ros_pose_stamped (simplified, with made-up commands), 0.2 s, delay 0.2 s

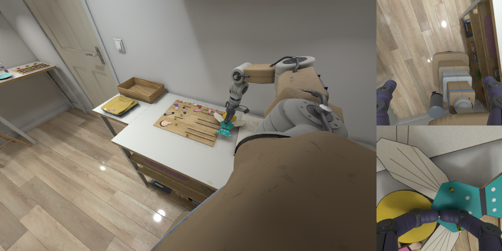R 245 -655 49, 0 0 -100, 0 100 0, 0, tips 0 -8 129, 0 8 130. L 384 142 410, 0 0 -100, 0 -100 0, 126, tips 0 75 146, 0 -74 147. Base. Head -50 45. Camera 72 -66 586, 45 -54 -71, -77 -64 0
right_pose: {position: {x: 0.2448, y: -0.6552, z: 0.0489}, orientation: {x: 0.002, y: 1.000, z: 0.000, w: 0.002}}
right_gripper: {position: 0.0000}
right_thumb: {thumb_x: 0.0000, thumb_y: -0.0083, thumb_z: 0.1292}
right_index: {index_x: 0.0000, index_y: 0.0077, index_z: 0.1299}
left_pose: {position: {x: 0.3841, y: 0.1423, z: 0.4097}, orientation: {x: -1.000, y: 0.000, z: 0.001, w: 0.001}}
left_gripper: {position: 0.1261}
left_thumb: {thumb_x: 0.0000, thumb_y: 0.0746, thumb_z: 0.1460}
left_index: {index_x: 0.0000, index_y: -0.0740, index_z: 0.1466}
base: {forward: 0.0000, left: 0.0000, turn_left: 0.000}
head: {pan: -0.874, tilt: 0.785}

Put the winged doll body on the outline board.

right_pose: {position: {x: 0.1558, y: -0.7069, z: 0.0482}, orientation: {x: 0.002, y: 1.000, z: -0.001, w: 0.001}}
right_gripper: {position: 0.0002}
right_thumb: {thumb_x: 0.0000, thumb_y: 0.0072, thumb_z: 0.1177}
right_index: {index_x: 0.0000, index_y: -0.0165, index_z: 0.1112}
left_pose: {position: {x: 0.3839, y: 0.1420, z: 0.4099}, orientation: {x: -1.000, y: 0.000, z: 0.000, w: 0.000}}
head: {pan: -0.871, tilt: 0.785}
